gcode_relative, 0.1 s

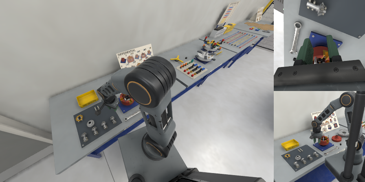R 366 167 993, 1 -1 -100, 71 70 0, 33. Base. Camera 10 137 1564, 58 -25 -77, -39 -92 0

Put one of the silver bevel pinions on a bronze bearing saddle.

G91 G1 X-7.6 Y23.8 Z-5.7 A0.0 B-0.1 C5.5 S32.8
